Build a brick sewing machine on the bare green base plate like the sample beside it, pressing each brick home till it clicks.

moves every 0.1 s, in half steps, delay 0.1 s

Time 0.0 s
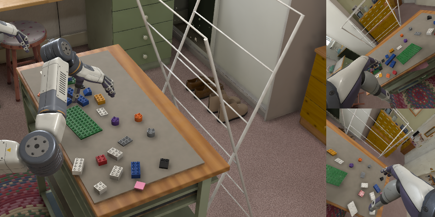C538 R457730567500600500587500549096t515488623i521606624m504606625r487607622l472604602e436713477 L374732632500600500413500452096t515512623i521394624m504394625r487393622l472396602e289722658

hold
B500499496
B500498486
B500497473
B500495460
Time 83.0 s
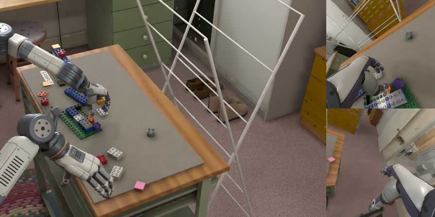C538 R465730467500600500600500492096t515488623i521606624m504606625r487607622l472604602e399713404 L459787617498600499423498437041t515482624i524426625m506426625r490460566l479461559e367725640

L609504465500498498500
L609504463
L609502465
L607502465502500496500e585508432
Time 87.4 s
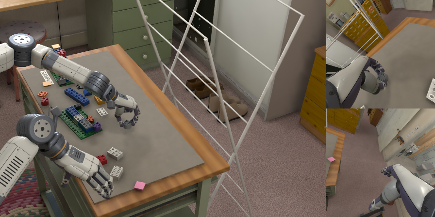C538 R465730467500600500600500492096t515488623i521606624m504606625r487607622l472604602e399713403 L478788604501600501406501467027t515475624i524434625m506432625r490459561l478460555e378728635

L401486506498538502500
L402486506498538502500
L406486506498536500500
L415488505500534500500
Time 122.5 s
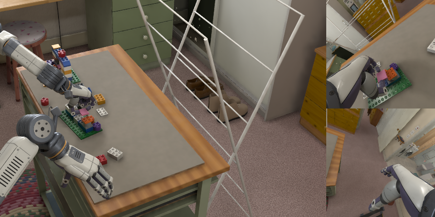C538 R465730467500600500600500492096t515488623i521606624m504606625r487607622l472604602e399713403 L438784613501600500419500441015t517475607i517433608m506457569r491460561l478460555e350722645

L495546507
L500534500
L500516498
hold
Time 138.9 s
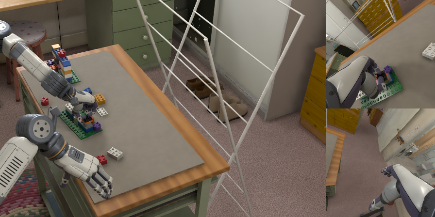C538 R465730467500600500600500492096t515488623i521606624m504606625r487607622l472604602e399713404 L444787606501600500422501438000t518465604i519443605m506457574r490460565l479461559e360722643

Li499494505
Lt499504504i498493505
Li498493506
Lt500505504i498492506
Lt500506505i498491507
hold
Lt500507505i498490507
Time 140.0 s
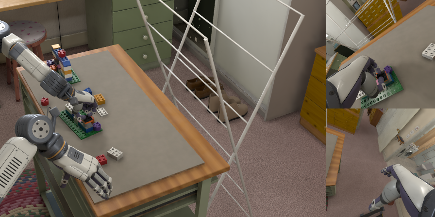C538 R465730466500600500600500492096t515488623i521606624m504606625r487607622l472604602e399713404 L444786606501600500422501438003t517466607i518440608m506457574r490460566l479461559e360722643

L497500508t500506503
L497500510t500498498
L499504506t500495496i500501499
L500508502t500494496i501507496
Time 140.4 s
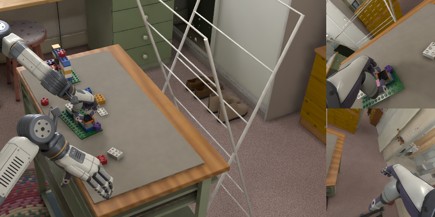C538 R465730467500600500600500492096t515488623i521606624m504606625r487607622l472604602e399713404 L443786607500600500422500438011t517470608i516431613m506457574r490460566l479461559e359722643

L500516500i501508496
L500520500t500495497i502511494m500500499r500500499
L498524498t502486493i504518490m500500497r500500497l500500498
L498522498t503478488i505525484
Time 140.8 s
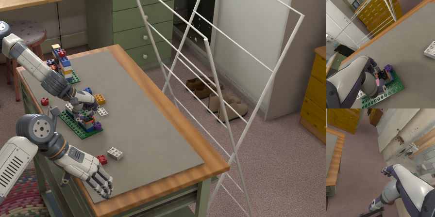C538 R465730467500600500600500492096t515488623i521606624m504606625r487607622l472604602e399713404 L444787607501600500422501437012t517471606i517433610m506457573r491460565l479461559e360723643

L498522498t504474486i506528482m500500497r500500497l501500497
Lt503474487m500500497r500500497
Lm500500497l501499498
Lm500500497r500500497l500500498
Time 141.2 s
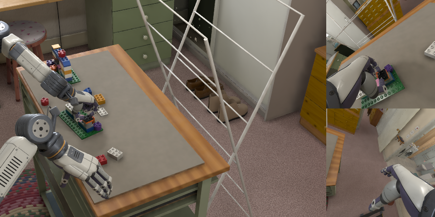C538 R465730467500600500600500492096t515488623i521606624m504606625r487607622l472604602e399713404 L443788607501600501422501437012t517471606i517432610m506457569r491460562l479460556e360723643

hold
Lm500500497r499500497l500500498
hold
Lm500500497r500499498l500499498
L500518498t503476489i506527484m500499498l500499498
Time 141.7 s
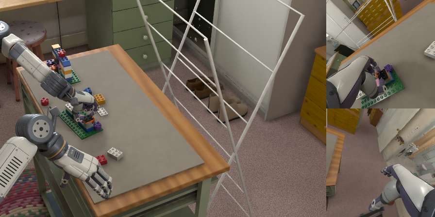C538 R465730467500600500600500492096t515488623i521606624m504606625r487607622l472604602e399713404 L443788607501600501422501437012t517471606i517432609m507456565r490460558l479460553e360723643

L498506498t502480492i504524487m500499498r500499499
L498492498t502483493i504521489r499499499l500499499
L499482496t501485494i503519490m500499499l500499499
L500474498t500487495i500516492r500499499
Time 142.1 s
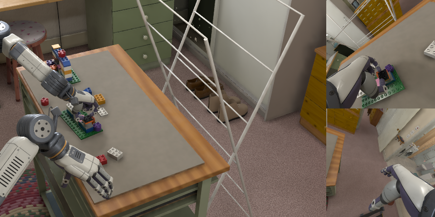C538 R466731467500600500600500492096t515488623i521606624m504606625r487607622l472604602e399713404 L443787607499600500422500438012t518472607i520434610m507455563r490459557l478459551e359723643

L500466498t501489496i500513494r500498499
L500464500t501490496i502511495
L500470500t501492497i502509496
L502480500t501493497i502508497
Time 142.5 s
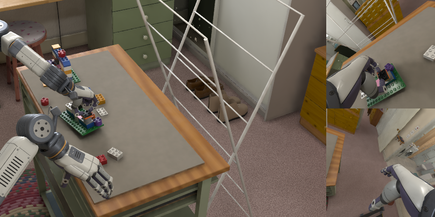C538 R465730467500600500600500492096t515488623i521606624m504606625r487607622l472604602e399713404 L443781607500600500422500438013t517472608i517434610m506455563r490457556l478458551e359722643

Lt500494497i501507497m500501502r500500501l501501501
L500496500t500495497m500501503r500501503l501501502
Lt500495498i500506498m500501504r500501504l501501503
Lt501495498m500501504r500501504l500501503
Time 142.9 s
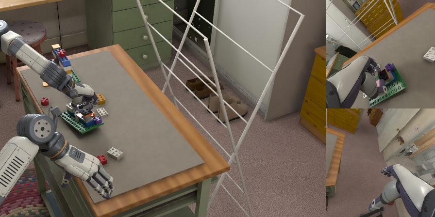C538 R465730467500600500600500492096t515488623i521606624m504606625r487607622l472604602e399713404 L443779607500600500422500438013t517473607i517434610m506456565r490458558l479459552e359721643

Lt501496499i501505498m500500504r500501503l500501503
Lt501496500i501504500m500500503
Lt502502507i499495509m499502512
Lt500516515i500479515m498491535r500500502l501500501
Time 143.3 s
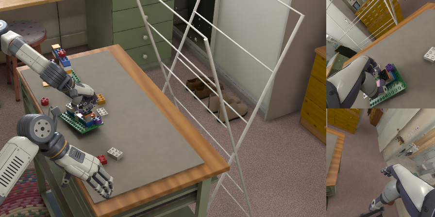C538 R465730467500600500600500492096t515488623i521606624m504606625r487607622l472604602e399713404 L443779607500600500422500438012t518473608i517435611m506456570r490459561l478460556e358721643

Lt497533515i502464512m499463551r500501503l500500502
Lt498532509i506468504m500439542r500501503
Lt499522501i506482499m502446520r500501503l500500502
Lt499510498i505494499m502474504r500500502
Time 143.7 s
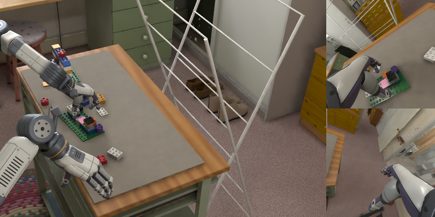C538 R465730467500600500600500492096t515488623i521606624m504606625r487607622l472604602e399713404 L443779607500600500422500438091t516507624i521397624m506404626r490460565l478460558e358721643

Lt499505499i502498500m501490500
Lt499503499i501500500l500500501
Li500499500
hold
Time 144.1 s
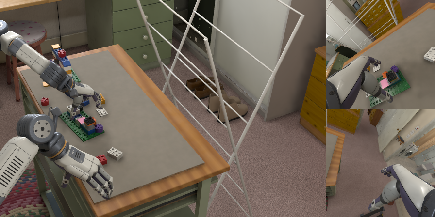C538 R465730467500600500600500492096t515488623i521606624m504606625r487607622l472604602e399713404 L443779607500600500422500438096t515512623i524395624m507394626r490460566l478460559e358721643

L502502498t500488501i500509501m500507499l501501501
L509504489500498500500t500482501i500512501m500512499
L519506476500496500500t500484501i500513500
L533510460500492500500t500486500i500511500m500512500
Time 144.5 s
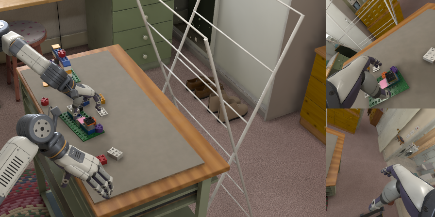C538 R465730467500600500600500492096t515488623i521606624m504606625r487607622l472604602e399713404 L445779605500600500423500437076t515496624i524406625m506405625r490460566l479461560e362722642

L545512447500488500500t500485500i500513500m500513500e580498470
L552514442500486500500t500492500i500513500m500512500e590496461
L552514440500486500500t500495500i500511500m500512500
L552516440500486500500t500497500i500505500m500505500
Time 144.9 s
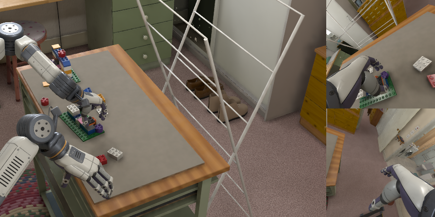C538 R465730467500600500600500492096t515488623i521606624m504606625r487607622l472604602e399713404 L453782595500600500428500431051t515484624i523420625m506418625r490460566l479461560e374721637

L550514440500486500500i500503500m500505500
L552514440500486500500t500502500m500500501
L552514440500488500500t500491499i500507499m500506499r500500499l500500499
L550516440500488500500t500499500i500501500m500501500r499500500
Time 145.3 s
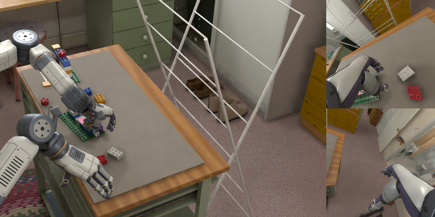C538 R465730467500600500600500492096t515488623i521606624m504606625r487607622l472604602e399713404 L465785582499600500435499424043t515482624i523426625m506423625r490460566l479461560e394724624

L550516442500488498500t501486498i500506499m500507498r500500498l500499498
L543518449500488498500t500503501i500497501m500499501r500500501l500500501
L535522460500490500500r500500501l500500501e541506449
L519522478t499507501m500497501r500500501
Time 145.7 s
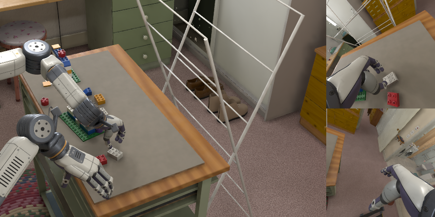C538 R465730467500600500600500492096t515488623i521606624m504606625r487607622l472604602e399713404 L474789571499600500442500419037t516478624i524426626m506426625r490460566l479461560e404726612

L509518493i500499500
hold
L500504500
hold
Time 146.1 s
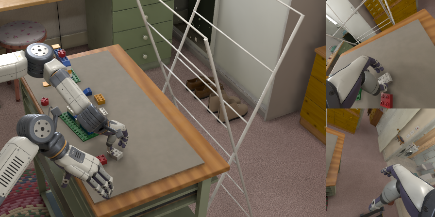C538 R465730467500600500600500492096t515488623i521606624m504606625r487607622l472604602e399713404 L475791571499600500442500418041t515481624i524425626m506425625r490460566l479461560e405727610

hold
hold
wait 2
L500512500
L500524500
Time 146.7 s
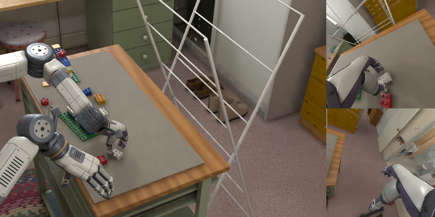C538 R465730467500600500600500492096t515488623i521606624m504606625r487607622l472604602e399713404 L475791570499600500442500418041t515481624i524425626m506425625r490460566l479461560e405727610

L500528500
L500522500t500494500i500506500m500505500
L500514500
L500508500i500506500m500505500
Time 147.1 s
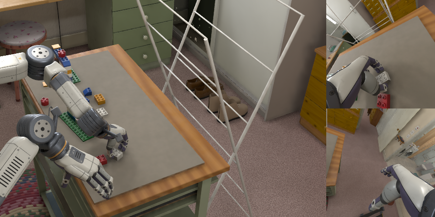C538 R465730467500600500600500492096t515488623i521606624m504606625r487607622l472604602e399713404 L475796570499600500442500418036t515479624i524428626m506427625r490460566l479461560e406729610

L500504500t500496500i500506500m500505500
Lt500501500i500503500m500505500
Li500501500m500505500
Lt500496499i500504499m500501499l500500499
Lt500493499r500500497l500500498
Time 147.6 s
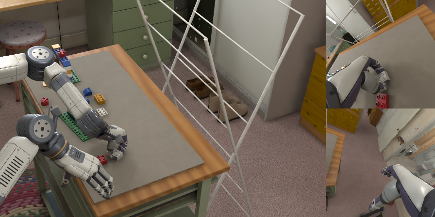C538 R465730467500600500600500492096t515488623i521606624m504606625r487607622l472604602e399713404 L475797571500600500442500418030t515477625i524432626m506433626r490460566l479461560e405729610

Ll501500497
Lt500495499r500500497
Lm500502499r500499498l501499498
Lr500499498l500499498
hold
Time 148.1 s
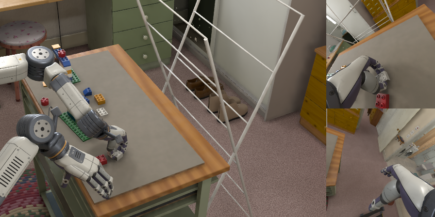C538 R465730467500600500600500492096t515488623i521606624m504606625r487607622l472604602e399713404 L475797570499600500442500418028t515476624i524433626m507432625r490459562l479460556e406729610

hold
L500486500
L496470503
L483448520500504498500
L465436538500510500500
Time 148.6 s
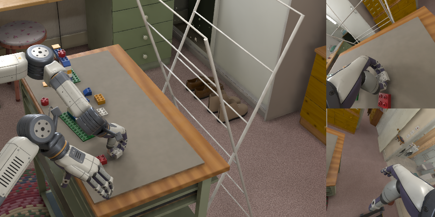C538 R465730467500600500600500492096t515488623i521606624m504606625r487607622l472604602e399713404 L474793571500600500442500418028t515476624i524433626m507432625r490459561l479460555e405728610

L448438562500514500500e438462575
L434450576500518500500
L429460584500520500500
L429462582500520502500t502495499m500501500r500499499
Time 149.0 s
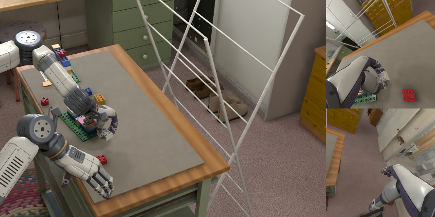C538 R465730467500600500600500492096t515488623i521606624m504606625r487607622l472604602e399713404 L462781586500600500433500426028t515476624i524433626m507432625r490459561l479460555e388721628

L432462578500520502500
L436466575500518500500
L448486560500514500500
L462506544500510500500
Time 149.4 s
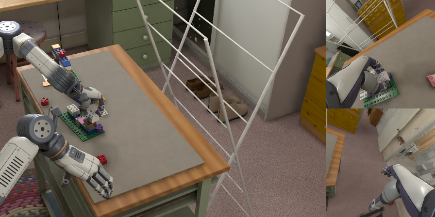C538 R465730467500600500600500492096t515488623i521606624m504606625r487607622l472604602e399713404 L450775599500600500425500434028t516476624i524433626m507432625r490458561l479460555e372720638

L479522522
L493522509
L500514500500502500500
L502506500
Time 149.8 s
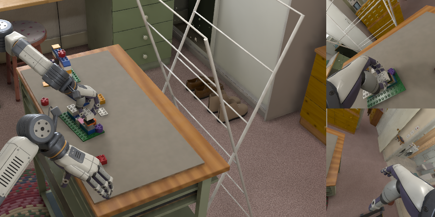C538 R465730467500600500600500492096t515488623i521606624m504606625r487607622l472604602e399713404 L446778603500600500422500437028t516476624i524433626m507432625r490458561l479460555e363721642

hold
hold
hold
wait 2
L500502500
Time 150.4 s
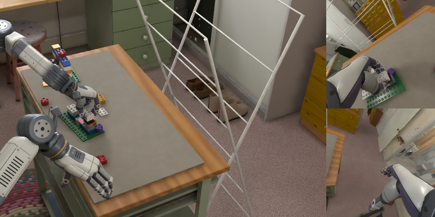C538 R465730467500600500600500492096t515488623i521606624m504606625r487607622l472604602e399713404 L446779603500600500422500437028t516476624i524433626m507432625r490458561l479460555e363721642

L500506500
L500508500
L500506500
L500506500
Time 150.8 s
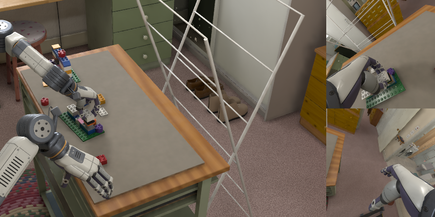C538 R465730467500600500600500492096t515488623i521606624m504606625r487607622l472604602e399713404 L446779603500600500422500437028t516476624i524433626m507432625r490458561l479460555e363721642

L500508500
hold
Lt500496500i499504499
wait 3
L498500502
L498494502
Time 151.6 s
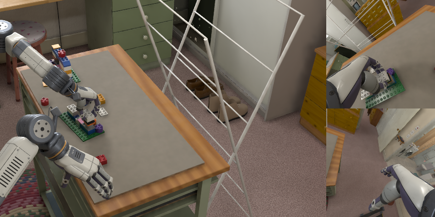C538 R465730467500600500600500492096t515488623i521606624m504606625r487607622l472604602e399713404 L447780603500600500422500437028t516476625i524433626m507432625r490458561l479460555e363721642

hold
hold
hold
hold
hold
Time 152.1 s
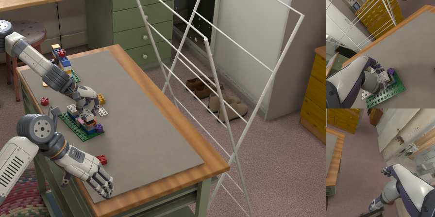C538 R465730467500600500600500492096t515488623i521606624m504606625r487607622l472604602e399713404 L446779603500600500422500437029t515476625i524433626m507432625r490458561l479460555e363721642

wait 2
L502500500492500497500
L502502502487500494500
L499502504489498495500t500494499
L500504502
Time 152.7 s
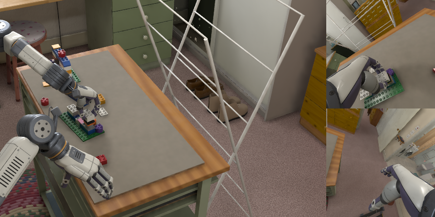C538 R465730467500600500600500492096t515488623i521606624m504606625r487607622l472604602e399713404 L447779603503600495422499437029t515476625i524433626m507432625r490458561l479460555e361721642

hold
L500504498
L500506500
L500508500
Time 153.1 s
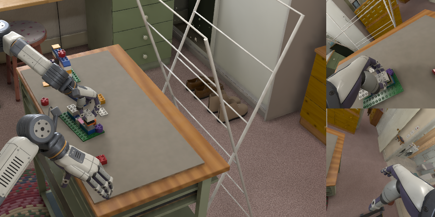C538 R465730467500600500600500492096t515488623i521606624m504606625r487607622l472604602e399713404 L447780603503600493422498437028t515476625i524433626m507432625r490458561l479460555e360722643

L500508502
hold
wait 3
L500500502
L500494502
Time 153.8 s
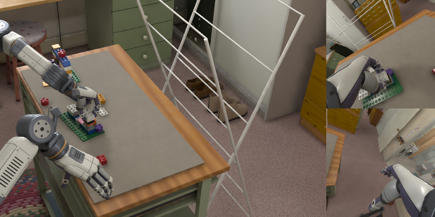C538 R465730467500600500600500492096t515488623i521606624m504606625r487607622l472604602e399713404 L447780603504600493422499437028t515476625i524433626m507432625r490458561l479460555e360722643

hold
L500496500
hold
hold
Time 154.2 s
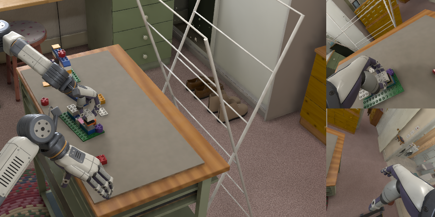C538 R465730467500600500600500492096t515488623i521606624m504606625r487607622l472604602e399713404 L447779603503600493422498437028t515476625i524433626m507432625r490458561l479460555e360722643

hold
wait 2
L498504500495500495500
L496506499491498493500
L496506501
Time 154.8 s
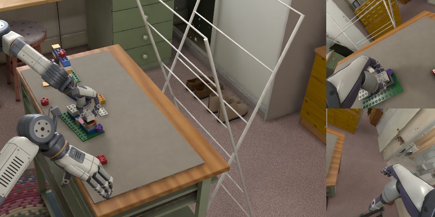C538 R465730467500600500600500492096t515488623i521606624m504606625r487607622l472604602e399713404 L447780603505600491423498437028t515476625i524433626m507432625r490458561l479460555e360722643

L500504502496498498500
L502506500
L502510500
L500508502
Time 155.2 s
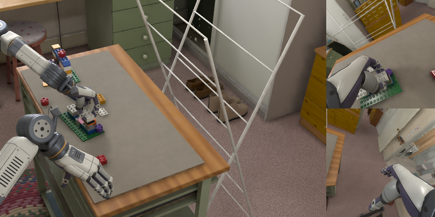C538 R465730467500600500600500492096t515488623i521606624m504606625r487607622l472604602e399713404 L446780603507599489423498436028t515476625i524433626m507432625r490458561l479460555e358722643

L500508502
hold
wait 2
L500500502
L500494502
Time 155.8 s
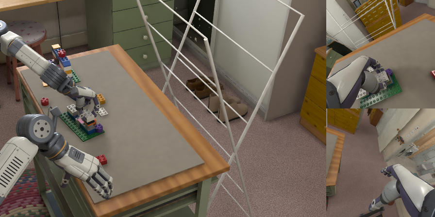C538 R465730467500600500600500492096t515488623i521606624m504606625r487607622l472604602e399713404 L446780603507599489423498436028t515476625i524433625m507432625r490458561l479460555e358722643

hold
hold
hold
hold
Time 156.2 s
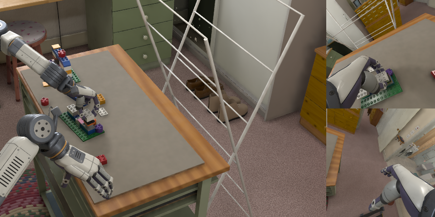C538 R465730467500600500600500492096t515488623i521606624m504606625r487607622l472604602e399713404 L446780603507599489423498436028t515476625i524433626m507432625r490458561l479460555e358722643

Lt502495499i500503499
hold
hold
L500502500495500495500
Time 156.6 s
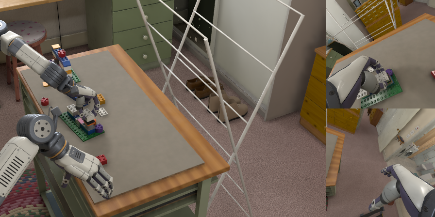C538 R465730467500600500600500492096t515488623i521606624m504606625r487607622l472604602e399713404 L446780603507599489423498436028t516476625i524433625m507432625r490458561l479460555e358722643

L500504502489500491500
hold
L498504502496500498500
L500506500
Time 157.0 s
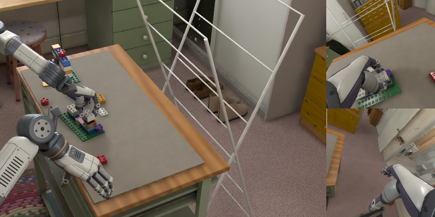C538 R465730467500600500600500492096t515488623i521606624m504606625r487607622l472604602e399713404 L447780603511598484423498436028t516476625i524433625m507432625r490458561l479460555e355722644

L500508500
L500508500
hold
hold
hold
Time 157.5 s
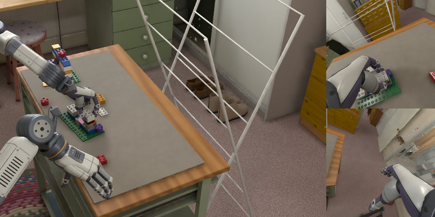C538 R465730467500600500600500492096t515488623i521606624m504606625r487607622l472604602e399713404 L447780603511598484423498436028t516476624i524433625m507432625r490458561l479460555e355722644

hold
L500498500t499495499
L500494502
L500494500
L500496500
hold
